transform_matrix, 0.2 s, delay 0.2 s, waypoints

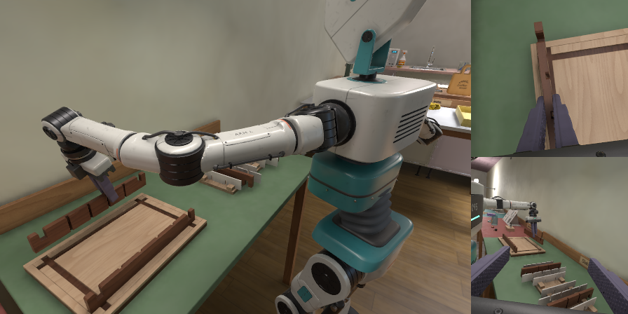R 325 -236 325, 23 97 -7, 97 -23 3, 128. L 431 633 107, 20 -24 -95, -91 -40 -9, 11. Base. Camera -266 721 538, 70 -56 -44, -61 -79 2
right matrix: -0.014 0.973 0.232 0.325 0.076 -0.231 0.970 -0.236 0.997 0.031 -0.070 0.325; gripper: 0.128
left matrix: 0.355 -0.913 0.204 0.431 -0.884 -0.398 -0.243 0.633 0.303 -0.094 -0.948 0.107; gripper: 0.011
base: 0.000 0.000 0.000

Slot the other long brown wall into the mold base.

right matrix: -0.014 0.973 0.230 0.325 0.076 -0.229 0.971 -0.237 0.997 0.031 -0.070 0.325
left matrix: 0.351 -0.915 0.198 0.430 -0.890 -0.392 -0.232 0.639 0.290 -0.095 -0.952 0.071; gripper: 0.000
base: 0.000 0.000 0.001
